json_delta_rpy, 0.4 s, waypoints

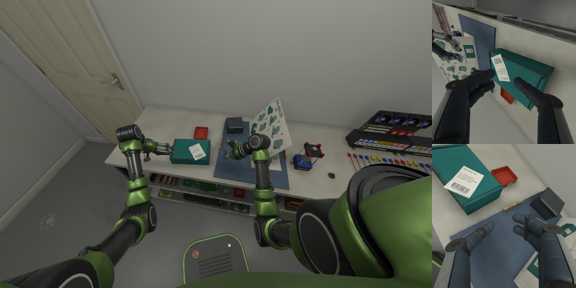R 570 -184 177, 71 20 -68, 56 -74 37, 30, tips 0 -24 146, 12 23 146, -12 23 146. L 610 143 182, 3 -73 -68, 24 66 -71, 30, tips 0 25 146, 12 -23 147, -12 -23 147. Base. Head -12 52. Camera 108 -16 843, 60 -13 -79, -21 -98 0

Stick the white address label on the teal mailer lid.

{"right": {"position": {"x": -8.2, "y": 69.9, "z": -31.4}, "rotation": {"roll": -16.4, "pitch": -14.9, "yaw": 13.1}, "grip": 0.19, "thumb": {"thumb_x": 0.0, "thumb_y": 3.0, "thumb_z": -1.0}, "index": {"index_x": 0.0, "index_y": -2.0, "index_z": 0.0}, "middle": {"middle_x": 0.0, "middle_y": -2.0, "middle_z": 0.0}}, "left": {"position": {"x": 41.6, "y": -31.2, "z": 3.2}, "rotation": {"roll": -10.6, "pitch": 6.0, "yaw": 24.1}, "thumb": {"thumb_x": 0.0, "thumb_y": 0.5, "thumb_z": 0.1}, "index": {"index_x": 0.0, "index_y": -0.3, "index_z": 0.1}, "middle": {"middle_x": 0.0, "middle_y": -0.3, "middle_z": 0.1}}, "head": {"pan": 0.1, "tilt": 0.0}}
